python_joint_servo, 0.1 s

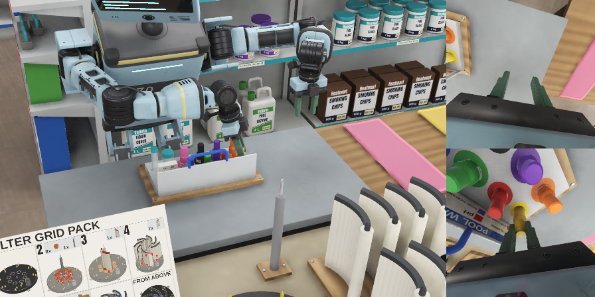R joints 119 -9 -89 81 -99 75 -149, 457 191 91, 15 27 -95, -87 50 0, 20. L joints 149 80 -107 115 100 -100 35, 413 429 169, 0 0 -100, -1 100 0, 45. Torso joints 375. Base. Camera 1914 -425 1142, -78 30 -55, 34 94 2
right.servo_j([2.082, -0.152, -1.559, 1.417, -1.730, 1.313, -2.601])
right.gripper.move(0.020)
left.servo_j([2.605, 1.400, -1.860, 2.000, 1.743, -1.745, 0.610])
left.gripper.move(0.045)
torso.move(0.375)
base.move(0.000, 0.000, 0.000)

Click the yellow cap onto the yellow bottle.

right.servo_j([2.086, -0.152, -1.555, 1.420, -1.726, 1.317, -2.599])
right.gripper.move(0.014)
